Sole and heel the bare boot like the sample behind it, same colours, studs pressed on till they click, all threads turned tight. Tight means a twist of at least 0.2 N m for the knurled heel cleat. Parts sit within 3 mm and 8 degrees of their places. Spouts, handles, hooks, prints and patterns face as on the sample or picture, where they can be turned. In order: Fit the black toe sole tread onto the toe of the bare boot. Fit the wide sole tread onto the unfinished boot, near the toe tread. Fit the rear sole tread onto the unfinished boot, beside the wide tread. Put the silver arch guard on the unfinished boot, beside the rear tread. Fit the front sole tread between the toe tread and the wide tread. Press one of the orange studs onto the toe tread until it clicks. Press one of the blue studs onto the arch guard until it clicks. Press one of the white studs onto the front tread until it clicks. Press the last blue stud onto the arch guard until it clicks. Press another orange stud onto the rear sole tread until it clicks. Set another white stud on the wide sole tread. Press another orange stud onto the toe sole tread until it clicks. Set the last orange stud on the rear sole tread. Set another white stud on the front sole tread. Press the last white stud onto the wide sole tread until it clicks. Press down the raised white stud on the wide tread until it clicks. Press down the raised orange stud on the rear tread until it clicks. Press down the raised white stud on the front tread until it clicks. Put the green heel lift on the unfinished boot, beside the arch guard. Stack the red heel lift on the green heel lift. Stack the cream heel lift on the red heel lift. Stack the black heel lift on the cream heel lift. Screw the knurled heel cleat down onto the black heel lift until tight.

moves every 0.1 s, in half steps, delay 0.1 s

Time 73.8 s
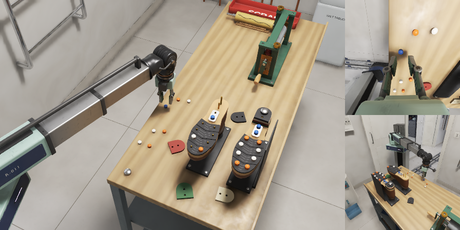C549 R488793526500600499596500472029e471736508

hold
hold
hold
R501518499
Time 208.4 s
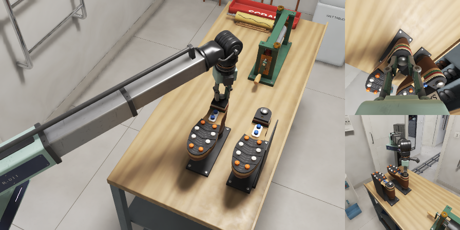C549 R540750490500600500599500513026e519697478

R500498500500656500500
R500498500500614500500
hold
hold
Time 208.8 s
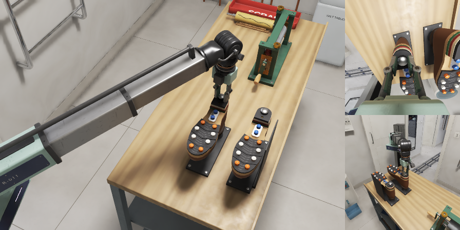C549 R540750490500600500576500435026e519697478

hold
hold
hold
R500498500500452500510
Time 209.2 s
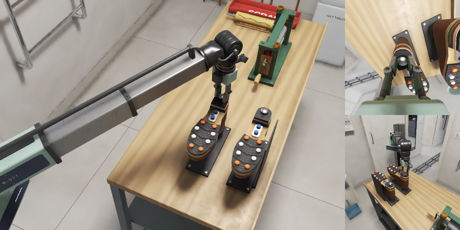C549 R540750490500600500568500427026e519697478

R500498500500400500508
R500498500500360500500
R500498500500344500500
R500498500500340500500
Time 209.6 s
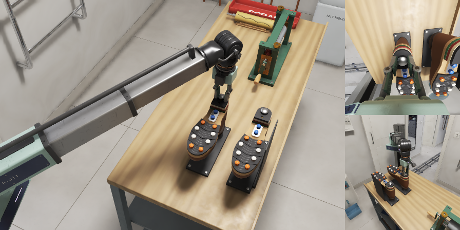C549 R540750490500600500591500459026e519697478

R500498500500336500500
R500498500500336500500
R500500500500336500500
R500502500500336500500
